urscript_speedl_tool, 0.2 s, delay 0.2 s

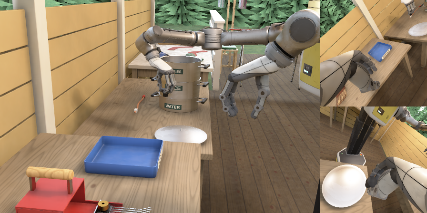R 32 415 1487, 0 100 0, 77 0 -63, 31, tips 15 28 134, 26 75 136, 7 74 135, -11 69 132. L 211 267 776, 0 100 0, 89 0 -45, 32, tips 15 -27 134, 25 -75 135, 6 -75 136, -11 -75 131. Base. Camera 660, 1 32 95, 100 -2 0

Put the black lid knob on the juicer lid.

speedl(in_tool([0.038, 0.055, 0.104, -0.02, 0.03, -1.12]), a=5) # right
rq_move(216) # right
set_thumb([0.000, 0.000, 0.000]) # right
set_index([0.000, 0.000, 0.000]) # right
set_middle([0.000, 0.000, 0.000]) # right
set_ring([0.000, 0.000, 0.000]) # right
speedl(in_tool([0.000, 0.000, 0.000, 0.00, 0.00, 0.00]), a=5) # left
rq_move(178) # left
set_thumb([0.000, 0.000, 0.000]) # left
set_index([0.000, 0.000, 0.000]) # left
set_middle([0.000, 0.000, 0.000]) # left
set_ring([0.000, 0.000, 0.000]) # left
set_base([0.000, 0.000, 0.00])
